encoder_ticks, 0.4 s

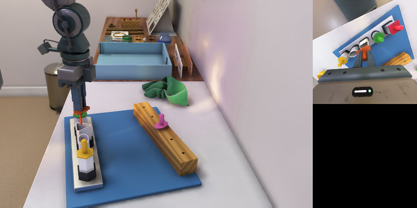R joints 9 24 -6 131 6 26 7, 418 -88 169, -1 1 -100, 46 89 0, 13. Torso joints 570. Base. Camera 427 -801 552, 24 84 -48, 97 -26 3
2149,2320,1981,3539,2121,2343,2130,13,570,0,0,2048

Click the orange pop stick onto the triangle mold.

2154,2346,1985,3539,2127,2319,2127,0,570,0,0,2048
